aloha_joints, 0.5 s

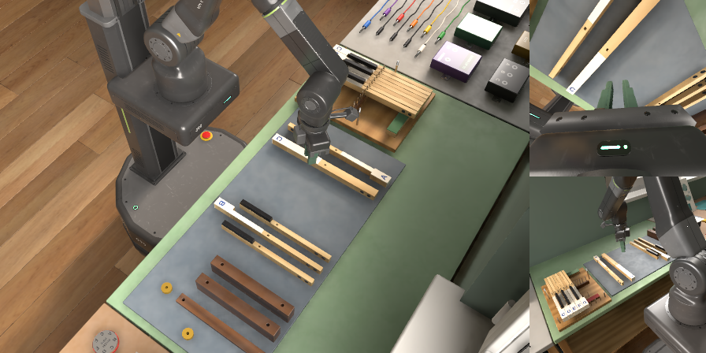R joints -5 37 96 -1 48 -46, 512 -30 113, -1 -1 -100, 77 -63 0, 17. Torso joints 405. Base. Camera 918 -766 1258, -33 45 -83, 81 59 -1
[-0.082, 0.647, 1.671, -0.010, 0.835, -0.797, 0.15, 0.405, 0.000, 0.000, 0.000]

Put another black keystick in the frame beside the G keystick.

[0.115, 0.658, 1.651, -0.006, 0.835, -0.356, 0.15, 0.405, 0.000, 0.000, 0.000]
